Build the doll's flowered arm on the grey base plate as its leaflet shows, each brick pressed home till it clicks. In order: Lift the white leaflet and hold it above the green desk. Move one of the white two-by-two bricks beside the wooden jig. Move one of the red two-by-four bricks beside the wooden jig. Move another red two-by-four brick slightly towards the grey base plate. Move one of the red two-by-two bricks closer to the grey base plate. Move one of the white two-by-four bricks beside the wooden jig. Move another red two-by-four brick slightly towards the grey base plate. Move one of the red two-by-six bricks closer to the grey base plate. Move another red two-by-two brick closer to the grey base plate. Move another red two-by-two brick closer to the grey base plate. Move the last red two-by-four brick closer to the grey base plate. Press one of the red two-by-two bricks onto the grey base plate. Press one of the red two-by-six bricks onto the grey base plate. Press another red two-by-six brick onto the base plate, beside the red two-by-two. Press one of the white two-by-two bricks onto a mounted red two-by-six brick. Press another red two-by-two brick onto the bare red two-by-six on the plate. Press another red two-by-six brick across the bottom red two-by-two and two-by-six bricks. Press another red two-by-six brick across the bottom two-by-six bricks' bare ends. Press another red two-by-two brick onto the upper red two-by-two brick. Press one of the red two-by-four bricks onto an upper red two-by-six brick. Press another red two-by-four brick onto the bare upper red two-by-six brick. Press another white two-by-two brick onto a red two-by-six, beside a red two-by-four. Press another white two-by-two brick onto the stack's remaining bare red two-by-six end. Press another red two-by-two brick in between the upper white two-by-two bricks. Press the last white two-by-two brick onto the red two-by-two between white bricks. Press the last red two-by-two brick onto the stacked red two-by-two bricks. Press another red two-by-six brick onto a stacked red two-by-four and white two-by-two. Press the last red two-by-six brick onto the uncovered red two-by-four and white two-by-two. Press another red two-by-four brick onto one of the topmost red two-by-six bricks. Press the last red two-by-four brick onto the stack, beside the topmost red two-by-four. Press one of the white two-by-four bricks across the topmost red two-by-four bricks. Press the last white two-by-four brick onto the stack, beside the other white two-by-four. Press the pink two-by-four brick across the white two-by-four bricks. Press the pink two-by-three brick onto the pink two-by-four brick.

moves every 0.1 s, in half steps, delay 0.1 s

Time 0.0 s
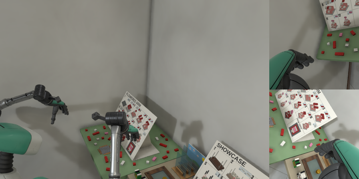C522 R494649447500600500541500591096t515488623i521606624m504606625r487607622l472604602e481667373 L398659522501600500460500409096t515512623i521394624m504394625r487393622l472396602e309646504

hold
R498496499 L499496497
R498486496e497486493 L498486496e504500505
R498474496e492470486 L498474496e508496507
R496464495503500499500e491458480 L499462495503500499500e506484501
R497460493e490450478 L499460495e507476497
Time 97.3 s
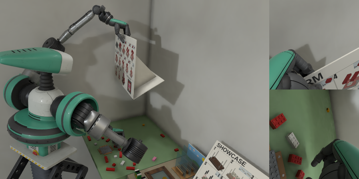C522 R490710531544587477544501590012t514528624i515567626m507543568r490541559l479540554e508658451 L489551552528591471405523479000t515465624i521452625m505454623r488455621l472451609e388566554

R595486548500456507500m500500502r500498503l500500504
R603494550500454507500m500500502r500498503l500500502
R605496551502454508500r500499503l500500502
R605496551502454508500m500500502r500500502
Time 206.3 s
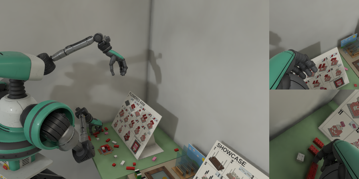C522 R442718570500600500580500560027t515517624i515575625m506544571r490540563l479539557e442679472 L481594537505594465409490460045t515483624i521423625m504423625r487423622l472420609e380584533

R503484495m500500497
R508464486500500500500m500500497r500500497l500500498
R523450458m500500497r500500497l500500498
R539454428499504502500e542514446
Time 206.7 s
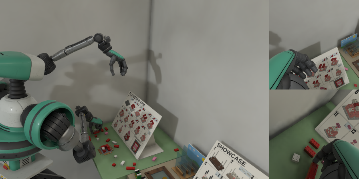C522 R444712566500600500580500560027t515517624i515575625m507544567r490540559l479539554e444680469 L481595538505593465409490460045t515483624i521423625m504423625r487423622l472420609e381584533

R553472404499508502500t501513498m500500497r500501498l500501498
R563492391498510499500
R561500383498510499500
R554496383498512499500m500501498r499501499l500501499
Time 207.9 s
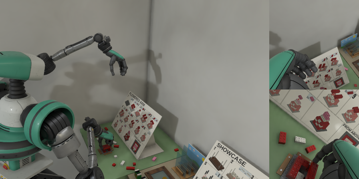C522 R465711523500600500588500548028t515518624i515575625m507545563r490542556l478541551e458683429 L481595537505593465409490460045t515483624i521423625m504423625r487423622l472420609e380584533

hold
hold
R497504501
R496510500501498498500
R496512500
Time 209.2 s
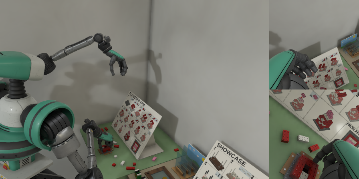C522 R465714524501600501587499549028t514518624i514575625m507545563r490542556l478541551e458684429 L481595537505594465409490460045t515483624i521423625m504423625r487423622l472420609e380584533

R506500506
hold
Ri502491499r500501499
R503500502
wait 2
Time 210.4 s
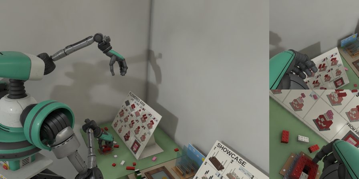C522 R465714524501600501587499549028t514518624i515576625m507545563r490543556l478541551e457684429 L481595537505594465409490460045t515483624i521423625m504423625r487423622l472420609e380584533

R492502498
R492502498
Rt503511498i501487498
hold
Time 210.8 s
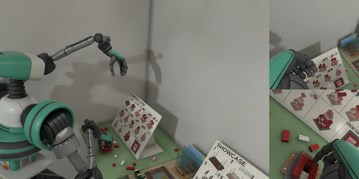C522 R464714523501600501587499549027t515520624i515577625m507545563r490543556l478541551e457684428 L481595537505594465409490460045t515483624i521423625m504423625r487423622l472420609e380584533

hold
R500502500t501505499i501493499
R503500502t499500500i501500500
Rt500499500i500501500
R502498501t500499500i500502500
R500496500t501499500i500503500
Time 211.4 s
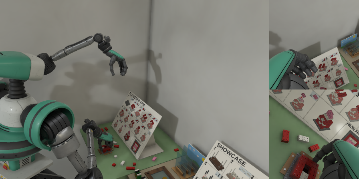C522 R464714523501600501587499549030t514517624i515578625m507545563r490543556l478541551e457684428 L481595537505594465409490460045t515483624i521423625m504423625r487423622l472420609e380584533

R500490500t500498500i500503500
R500480500t500494500i500504500m500499504r500498504l500500502
R504470500m500498507r500499504l500499503
R522470506500500496500i500501500m500498507r500498507l501498506
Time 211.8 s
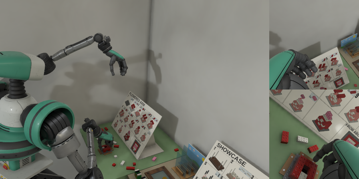C522 R464711523501600501587499549035t514513624i515582625m507544565r490542558l478541552e458683429 L481595537505593465409490460045t515483624i521423625m504423625r487423622l472420609e380584533

R539476512503502490500m500500506
R539486512505502491500m500501504r500500503l500500503
R527490509504500493500m500501503r500500502l500500502
R514494504503500495500r500500502l500500502
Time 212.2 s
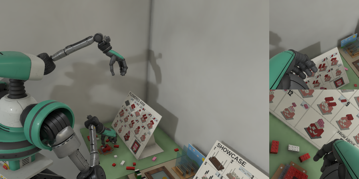C522 R472707526506600503587494548037t514511624i515583625m507543573r490541563l478540557e460682431 L481595537505594465409490460045t515483624i521423625m504423625r487423622l472420609e380584533

hold
Rr500500502
hold
R498502499
R493512496
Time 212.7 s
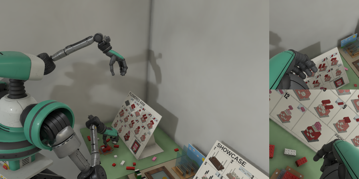C522 R473706526508600504587491548038t515511624i515583625m507544574r490541566l478539559e461682430 L481595537505593465409490460045t515483624i521423625m504423625r487423622l472420609e380584533

R488524493e500500488
R491528495
R498528496
R503526499
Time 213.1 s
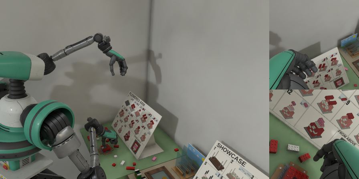C522 R471711525508600504587491548038t514510624i515583625m507544574r490541566l478539559e460682428 L481595537505594465409490460045t515483624i521423625m504423625r487423622l472420609e380584533

R504534498t502501501
R504534498
R502530497
R499512497t502502501
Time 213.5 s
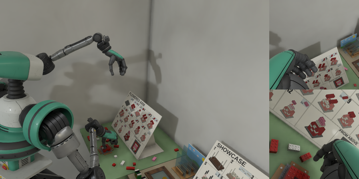C522 R471711525506600505587492548038t514510624i515583625m507544574r490541566l478539559e460682428 L480594537506594465409491460045t515483624i521423625m504423625r487423622l472420609e380584533

R500492500
R511486516500500496500
R520488528
R519498523t499499500
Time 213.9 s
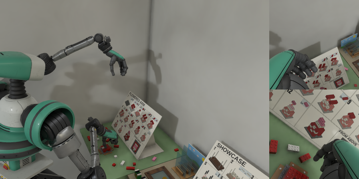C522 R473710527506600503587493548037t516512625i515583625m507544574r490541566l478539559e461682432 L481595538505593465409490460045t515483624i521423625m504423625r487423622l472420609e381584533

R514508511
R510524503
R507536500
R502534497
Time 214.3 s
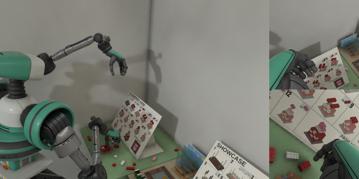C522 R476711530507600504587492548039t515509624i515583625m507544574r490541566l478539559e461682433 L481594537505594465409490460045t515483624i521423625m504423625r487423622l472420609e380584533

R500530496t501502500
R499512497
R498492496t500501501e507496497
R490486489
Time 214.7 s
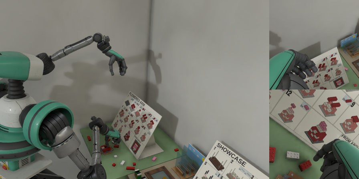C522 R475711529505600503587494548037t515511624i515583625m507544574r490541566l478539559e461682433 L481595537505594465409490460045t515483624i521423625m504423625r487423622l472420609e380584533

R484486481
R484498481
R492508490t500499500
R498526496
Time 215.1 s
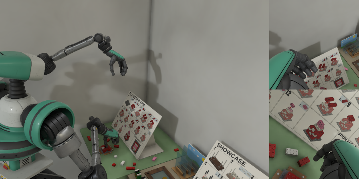C522 R473710526507600504587492548037t515511625i515583625m507544574r490541566l478539559e461682430 L481594537505594465409490460045t515483624i521423625m504423625r487423622l472420609e380584533

R503536499
R504534498
R502530497
R499512497t501501500
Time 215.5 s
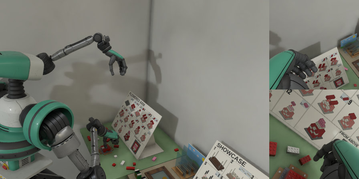C522 R473711526506600504587493548038t514510624i515583625m507544574r490541566l478539559e460682430 L480594537506594465409491460045t515483624i521423625m504423625r487423622l472420609e380584533

R498490499
R500476500t501499500
R500468500
R499478497
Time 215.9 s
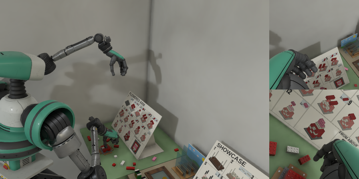C522 R473708526506600503587493548037t515511624i515583625m507544574r490541566l478539559e461682430 L481595538505593465409490460045t515483624i521423625m504423625r487423622l472420609e380584533

hold
Rt499500500
hold
R499498497500498500500t499503500i500497500
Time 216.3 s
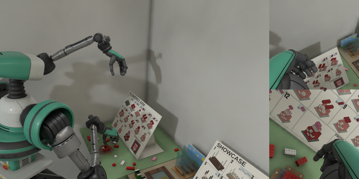C522 R473706526507600504587492548037t515511624i515583625m507544574r490541566l478539559e461682430 L481594537505594465409490460045t515483624i521423625m504423625r487423622l472420609e380584533

R501492487500494500500t500509500i500492500
R506488471500488500500t500512500i500488500
R512494444499478502500t500511500i500488500
R520502421496470502500t500509500i500490500e541444389
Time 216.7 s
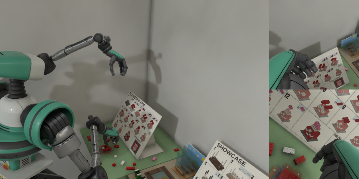C522 R474705522507600504584492554023t515520624i515573625m507544574r490541566l478539559e464679422 L481594538505593465409490460045t515483624i521423625m504423625r487423622l472420609e380584533

R524510402495464504500t500507500i500495500e548412366
R523514395497462505500t500502500i500496500
R520516405497464505500i500499500
R515516425498470503500t500506499i501491498m500500499r500500499e509398415
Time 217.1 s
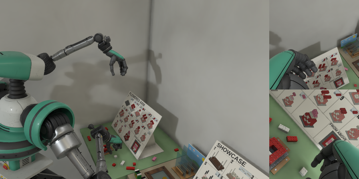C522 R478707501503600503567496574013t515527624i515566626m507544574r490541566l478539559e473656394 L481595537505593465409490460045t515483624i521423625m504423625r487423622l472420609e380584533

R509518450496478502500t500501500i500499500m500500501r500499500e484454446
R507518469497486501500t501505499i501495499m499500500r500500499
R505512484t500499501i499504501m500500501r500499500
hold
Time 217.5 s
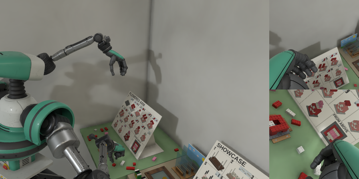C522 R480711492501600501555498583007t515531624i516561625m506543574r490540566l478539559e470649386 L481594538505593465409490460045t515483624i521423625m504423625r487423622l472420609e380584533

hold
Rt500499500i500501500
R499502502r500501500
R493506503500504500500
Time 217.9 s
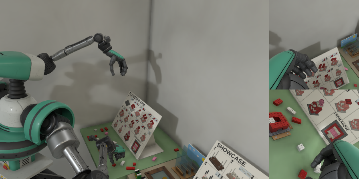C522 R480711492501600501555498583010t515529625i515564625m507544574r490540566l478539559e470649386 L481595537505594465409490460045t515483624i521423625m504423625r487423622l472420609e380584533

R488508504499508502500
R488512504
R496516502
R500522500
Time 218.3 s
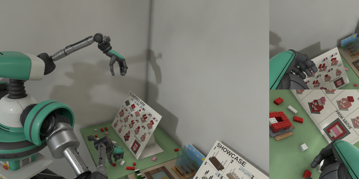C522 R479714492500600501558499581010t515529624i515564625m507544574r490540566l478539559e469652387 L481595537505594465409490460045t515483624i521423625m504423625r487423622l472420609e380584533

R500522500
R500518500
R500510500
hold
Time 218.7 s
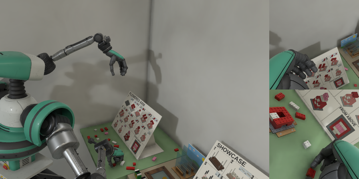C522 R479717492500600501558499581011t515528624i515564625m507544574r490540566l478539559e468654388 L481594537505594465409490460045t515483624i521423625m504423625r487423622l472420609e380584533

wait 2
Rt500505500i500495500
R499504502
Rt501506500i501495500
Rt501506500i501495500
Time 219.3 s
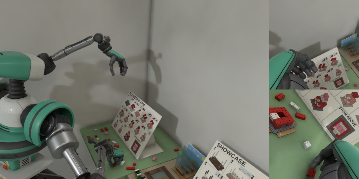C522 R478717493500600501558499581007t514530625i515560626m507544574r490540566l478539559e468654388 L481594537505594465409490460045t515483624i521423625m504423625r487423622l472420609e380584533

Rt501503500i500499500
Rt501506498i500495498m500500499
Rt502511497i501491497m500500497r500500497l501500498
Rt502514495i502489496
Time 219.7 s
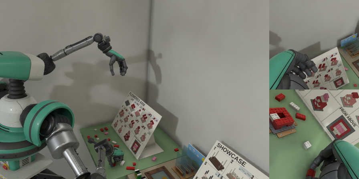C522 R478717493500600501558499581005t514531625i516558625m507544574r490541566l478539559e468654388 L481594537505594465409490460045t515483624i521423625m504423625r487423622l472420609e380584533

Rt502513496m500500497r500500497l501500497
Rt502514496i502489496m500500497r500500497
R501500498m500500497r500500497l500500498
R500484500501502498500m500500497r500500497l500500498
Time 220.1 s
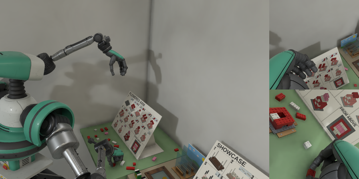C522 R478717493500600501558499581004t514532624i516558625m507544570r490540562l479539556e468654388 L481594537505594465409490460045t515483624i521423625m504423625r487423622l472420609e380584533

R498466508501506498500
R490456536500518500500m500500497r500501497l500501498e499544537
R480454565500530500500e483596579
R469466594500536500500m500500497l500501498e470622624
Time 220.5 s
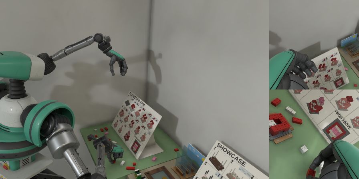C522 R477711497501600501566499575004t514532624i516558625m507544567r490541559l479540553e467664395 L481594537505594465409490460045t515483624i521423625m504423625r487423622l472420609e380584533

R463484611499538502500m500500497r499501498l500501498
R463496616500538500500
R466502603500536500500
R473508575500526500500m500501499r500502499
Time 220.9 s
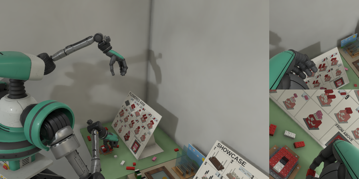C522 R470708520501600501584499554004t514533624i516558625m507544564r490542556l478541551e458683427 L481595538505594465409490460045t515483624i521423625m504423625r487423622l472420609e380584533

R484512546501518498500
R492512521501510498500
hold
hold
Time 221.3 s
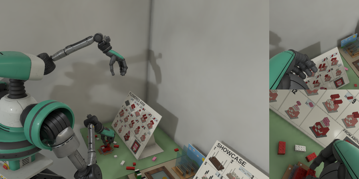C522 R467710529502600500590498544004t514533624i516558625m507545563r490543556l478541551e455685436 L481595537505594465409490460045t515483624i521423625m504423625r487423622l472420609e380584533

hold
R502502501500496500500
R502504504502492501500
R502506501
